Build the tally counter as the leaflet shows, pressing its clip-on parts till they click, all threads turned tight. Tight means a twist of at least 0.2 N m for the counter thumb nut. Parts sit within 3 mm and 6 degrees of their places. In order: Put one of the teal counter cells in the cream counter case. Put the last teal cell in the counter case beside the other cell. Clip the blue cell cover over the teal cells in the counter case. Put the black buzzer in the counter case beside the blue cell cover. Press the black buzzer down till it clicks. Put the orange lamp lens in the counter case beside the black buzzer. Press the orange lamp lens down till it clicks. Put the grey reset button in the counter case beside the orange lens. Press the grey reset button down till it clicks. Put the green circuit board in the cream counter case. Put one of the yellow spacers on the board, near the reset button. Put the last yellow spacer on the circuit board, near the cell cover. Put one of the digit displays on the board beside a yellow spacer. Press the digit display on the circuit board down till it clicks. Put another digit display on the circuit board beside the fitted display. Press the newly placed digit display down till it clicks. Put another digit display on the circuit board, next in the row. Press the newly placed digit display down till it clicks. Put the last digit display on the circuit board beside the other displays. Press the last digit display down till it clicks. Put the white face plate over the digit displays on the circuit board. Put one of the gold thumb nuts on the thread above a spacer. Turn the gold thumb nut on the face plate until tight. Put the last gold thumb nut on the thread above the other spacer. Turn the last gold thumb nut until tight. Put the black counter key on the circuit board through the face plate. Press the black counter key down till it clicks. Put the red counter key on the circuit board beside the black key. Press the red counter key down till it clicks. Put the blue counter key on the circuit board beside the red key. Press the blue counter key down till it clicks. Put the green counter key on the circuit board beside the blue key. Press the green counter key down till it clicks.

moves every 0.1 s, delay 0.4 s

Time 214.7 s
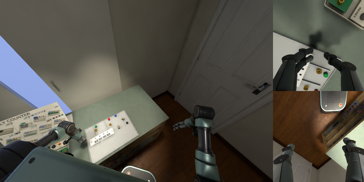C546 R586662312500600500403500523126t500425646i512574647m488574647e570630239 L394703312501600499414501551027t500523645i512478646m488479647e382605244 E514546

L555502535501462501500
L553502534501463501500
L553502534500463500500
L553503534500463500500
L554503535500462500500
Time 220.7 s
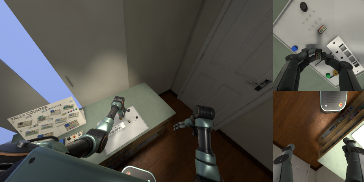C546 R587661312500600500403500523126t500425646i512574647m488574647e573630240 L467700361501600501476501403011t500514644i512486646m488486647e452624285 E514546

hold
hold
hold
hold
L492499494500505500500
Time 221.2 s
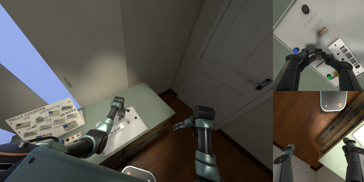C546 R586661311500600500403500523126t500425646i512574647m488574647e571630238 L465700360500600501476501403011t500514645i512486646m488486647e449624283 E514546

L482499487500512500500
L467499479501521500500t500472485m500526487
L455499473501529500500
L448499468500533499500
L446499467500534499500
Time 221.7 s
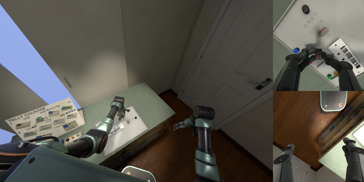C546 R586662311500600500403500523126t500425646i512574647m488574647e569630237 L463700358500600500472500404011t500514644i512486646m488486647e446625280 E514546

L445500466500533500500
L446500467500533500500
L445499466500534500500
L445499466500534499500
L445499466500534499500
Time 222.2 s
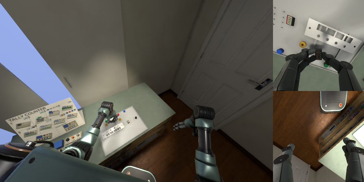C546 R586662311500600500403500523126t500425646i512574647m488574647e570630238 L442700346501600501431502427011t500515645i512486646m488487647e428629267 E514546

L445499466500534499500
L446499467500534499500
L445500466500534500500
L447499467500533500500
L446499466500533500500
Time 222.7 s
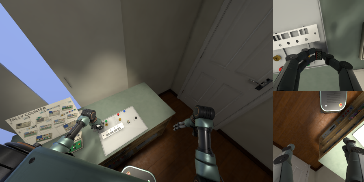C546 R586662311500600500403500523126t500425646i512574647m488574647e570630238 L412700328503600501401503484011t500515645i512486646m488487647e395617251 E514546

L447499467500533499500
L448499467499533499500
L454501471499533500500
L461504475500533500500
L471509481500529500500
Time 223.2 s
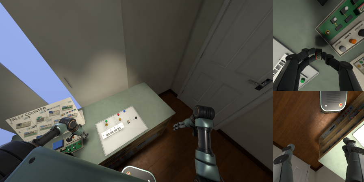C546 R586662312500600500403500523126t500425646i512574647m488574647e570630238 L387700312503600499407503537011t500515645i512486646m488487647e378599246 E514546

L480513485500523500500
L490512492500516500500
L496508496500510500500
L500503499
L501500499500501501500
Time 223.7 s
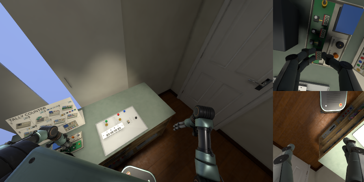C546 R586662312500600500403500523126t500425646i512574647m488574647e570630238 L363703298503600496445505583011t500515645i512486646m488487647e372588245 E514546

hold
hold
hold
L500500499500501500500
L501501499
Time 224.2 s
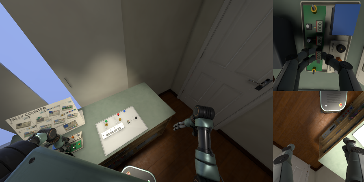C546 R586662312500600500403500523126t500425646i512574647m488574647e570630238 L361706297502600496455505589011t500515645i512486646m488487647e373591244 E514546

L501503499
L501504498
L500505498501500500500
L501506499
L501506499
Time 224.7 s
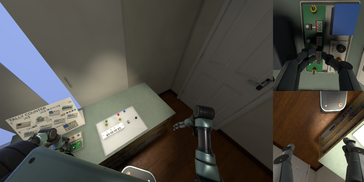C546 R586662312500600500403500523126t500425646i512574647m488574647e570630238 L361707297502600496456505590011t500515645i512486646m488487647e374593244 E514546

L501505499
hold
hold
hold
hold
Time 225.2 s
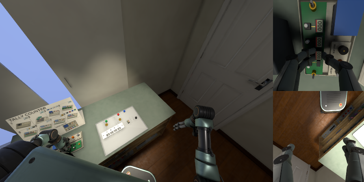C546 R586662312500600500403500523126t500425646i512574647m488574647e570630239 L361710297502600496456504590011t500515645i512486646m488487647e376596244 E514546

hold
L500501499t500485494i500513495m500514494
L500500500t500499500i500501500m500501500
L500499500t500501500i500499500m500499500
L499499501t500503500i500498500m500498500
L499499500t500503500i500497500m500497500
L500497500t500503500m500497500
L500493499t500501500i500498500
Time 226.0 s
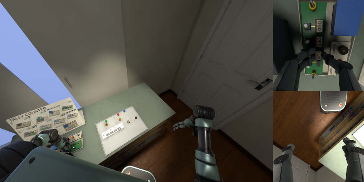C546 R586662312500600500403500523126t500425646i512574647m488574647e570630239 L361710297502600496456504590014t500516645i512484647m488485647e375596244 E514546

L501489498499500500500
L502488495498501499500t500501500m500498500
L504490492496500498500
L506493489494500497500t500502500
L506496488493500496500
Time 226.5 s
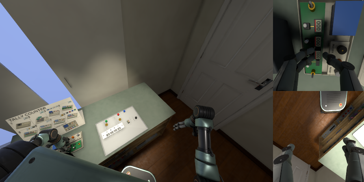C546 R586662312500600500403500523126t500425646i512574647m488574647e570630238 L361708297502600496456504590021t500519645i512481647m488482647e374593244 E514546

L505499490495500497500
L503502494497500498500
L502506497
L501508499
L501509498
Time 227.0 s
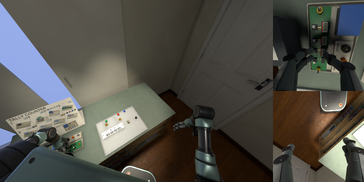C546 R586662312500600500403500523126t500425646i512574647m488574647e570630238 L363705293506599487457514589024t500521645i512480647m488480647e373591245 E514546

L501511497t500503502
L501513497t500505503
L502515496t500507505
Lt500510506
L503513493t500513507
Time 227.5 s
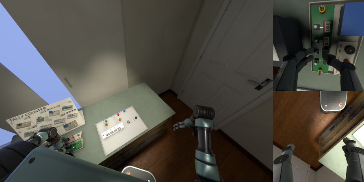C546 R586662312500600500403500523126t500425646i512574647m488574647e570630239 L363707293507599487457515589020t500517643i512480647m488480647e374595246 E514546

Lt500516507
Lt500518508
Lt500519508
L502509493t500521508
L502505493t500522508
L501501495t500522507
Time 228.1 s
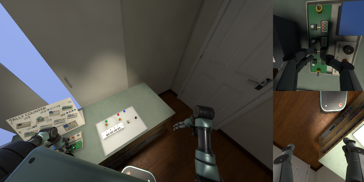C546 R586662312500600500403500523126t500425646i512574647m488574647e569630239 L362708294506599488457514589016t500513641i512480647m488480647e374596246 E514546

L501498496t500521506
L500497498
L500497501499499500500t500518503i500499500m500499500
L506497504500496500500t500513501m500499499
L515496508500492500500t500508500i500499500
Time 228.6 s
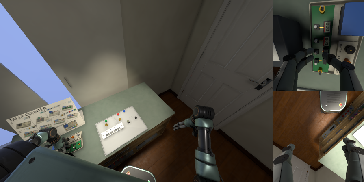C546 R586662312500600500403500523126t500425646i512574647m488574647e569630239 L363706293507599487457515589024t500521646i512480647m488480647e373592245 E514546

L531496515501486500500t500491498
L547497522502480501500t500485497m500499500
L557498526502477502500t500487497
L560498529501477502500
L560499530501477501500t500497499
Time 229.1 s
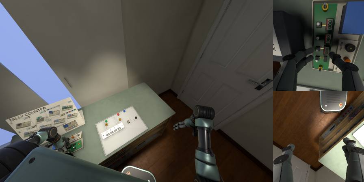C546 R586662312500600500403500523126t500425646i512574647m488574647e571630238 L368704294508599487450515585042t500538649i512479647m488479646e374592245 E514546

L560499531502476501500
L560499530502476502500
L561499530501476502500
L560499529501477502500
L561499530501476502500
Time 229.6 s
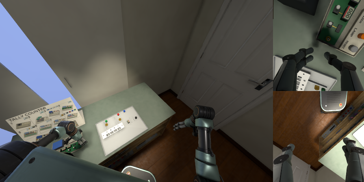C546 R586662312500600500403500523126t500425646i512574647m488574647e570630238 L396704309509599493421512560027t500523646i512479647m488479646e385608245 E514546

L561499530501476502500
L561499530500477502500
L559499529500477502500
L560499530500477502500
L560499529500477502500
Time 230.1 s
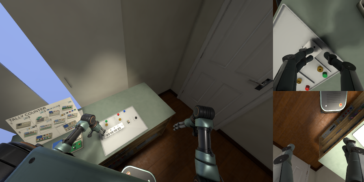C546 R586662312500600500403500523126t500425646i512574647m488574647e570630238 L427704325507600499403508521027t500523646i512479647m488479646e412626252 E514546

L559499529500477502500
L554499527500476502500
L546499523500477502500
L535502517500481502500
L526505513500484501500
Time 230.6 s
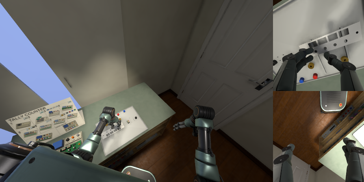C546 R586662311500600500403500523126t500425646i512574647m488574647e570630238 L458704341504600500402504481027t500523646i512479647m488479646e442631266 E514546

L514506507499489501500
L506506502500494500500
L501504500500497500500
hold
hold
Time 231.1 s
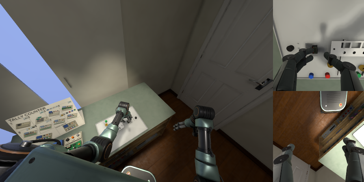C546 R586662311500600500403500523126t500425646i512574647m488574647e569630238 L477705351500600500415501448027t500523646i512479647m488479646e456626278 E514546

hold
hold
hold
hold
L498500499
hold
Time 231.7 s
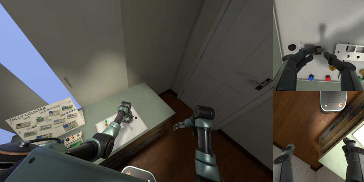C546 R586662311500600500403500523126t500425646i512574647m488574647e570630238 L478707352500600500417500445027t500523646i512479647m488479646e457625279 E514546

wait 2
L499503499
L498507499500501500500
L498511500
L499513500
L499511499
L499506499
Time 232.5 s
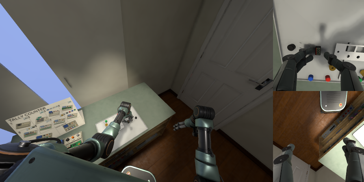C546 R586662311500600500403500523126t500425646i512574647m488574647e570630238 L478708352500600500417500445027t500523646i512479647m488479646e457625279 E514546

L500503499
hold
hold
Lt500495500i500505500m500504501
Lt500494500m500504501
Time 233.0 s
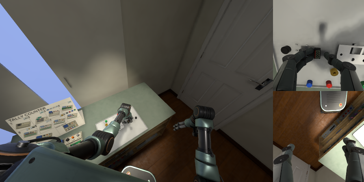C546 R586662311500600500403500523126t500425646i512574647m488574647e570630238 L477713352500600500416500445027t500523646i512479647m488479646e457624281 E514546

L499500499t500494500i500505500m500505500
Lt500494500i500506500m500507500
Lt500494500i500505500m500506500
Lt500498499i500501499m500502499
Lt500487494i500509496m500510496
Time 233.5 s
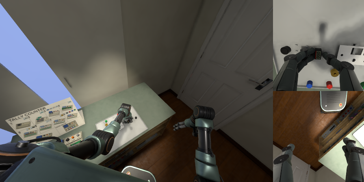C546 R586662311500600500403500523126t500425646i512574647m488574647e570630238 L478714352500600500416500445018t500518646i512483647m488482647e457624282 E514546

Lt500476487i500518492m500518491
L500499499t500469481i500524488m500524488
Lt500471482
Lt500471483i500525488m500524488
Lt500472484
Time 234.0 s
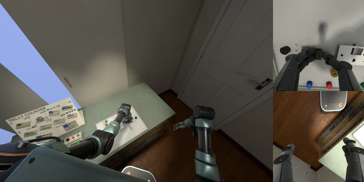C546 R586662311500600500403500523126t500425646i512574647m488574647e570630238 L478714352500600500416500445012t500515645i512485647m488485647e457624282 E514546

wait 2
L500498499
L500495499
L499491499
L499485499
L499478499
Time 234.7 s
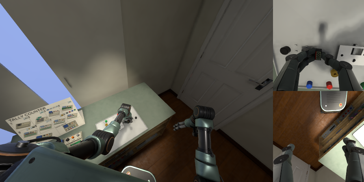C546 R586662311500600500403500523126t500425646i512574647m488574647e570630238 L478714352500600500416500445011t500513644i512485646m488485647e457624282 E514546

L500474499
L500474498
L500479499
L499487499
hold
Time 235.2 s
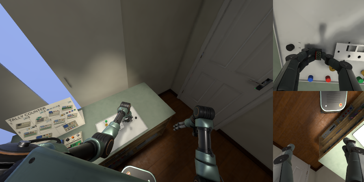C546 R586662311500600500403500523126t500425646i512574647m488574647e570630238 L478707352500600500416500445011t500513644i512485646m488485647e456625279 E514546

hold
hold
hold
hold
L492499496501504500500
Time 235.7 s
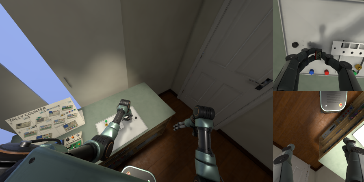C546 R586662311500600500403500523126t500425646i512574647m488574647e570630238 L478700352500600500416500445011t500513644i512485646m488485647e456626276 E514546

L482499491501508500500
L467499484500514500500
L454499478500519499500
L445499474500522499500
L443500472500522499500
L442500472500523500500
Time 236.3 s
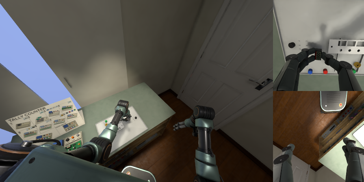C546 R586662311500600500403500523126t500425646i512574647m488574647e569630238 L471700349500600500411500455011t500513644i512485646m488485647e451628272 E514546

L443500473500522500500
L443499473500522499500
L443499473500523499500
L443499473500523499500
L443499473500522500500
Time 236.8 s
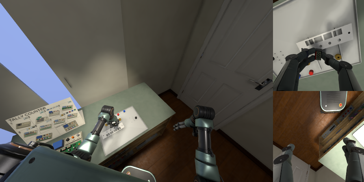C546 R586662311500600500403500523126t500425646i512574647m488574647e570630238 L443700336501600500400501492011t500513644i512485646m488485647e426630258 E514546

L443499472500522500500
L444499473499522499500t500473485m500525487
L443499473499522499500
L443499473500522500500
L444500472500522500500
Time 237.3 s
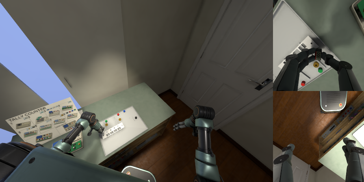C546 R586662311500600500403500523126t500425646i512574647m488574647e570630238 L416700323502600500404502528011t500513644i512485646m488485647e402621249 E514546

L445500473499522500500
L450501476499522500500
L458504480500522500500
L469509484500519500500
L479512489500515500500
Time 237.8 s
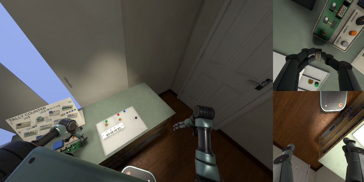C546 R586662312500600500403500523126t500425646i512574647m488574647e570630238 L384700308503600497425504566011t500514645i512485646m488485646e376596245 E514546

L490511493500511500500
L496508496500507500500
L500504499
hold
hold
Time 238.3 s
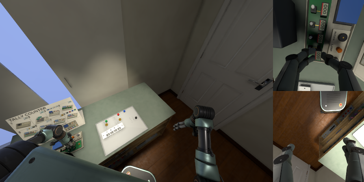C546 R586662312500600500403500523126t500425646i512574647m488574647e570630238 L369705301502600496448505586011t500514645i512485646m488485646e374593245 E514546

L501498499500500500500
hold
hold
Lt500473486i500526487m500525488
hold
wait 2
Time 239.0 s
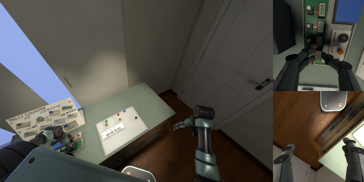C546 R586662312500600500403500523126t500425646i512574647m488574647e570630238 L369706301502600496451505587011t500514645i512485646m488485646e375595245 E514546

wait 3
L501499498
L502501498500501500500
L501502498
L501504499
L501505499
